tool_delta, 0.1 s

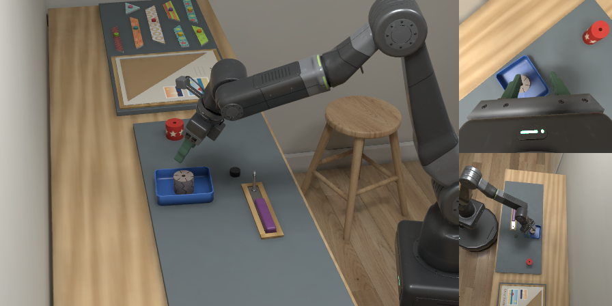R -87 942 1485, -43 88 18, 37 0 93, 60. Camera 1047, 1 54 84, 100 -1 0

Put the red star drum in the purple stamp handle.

R518545515497501505500
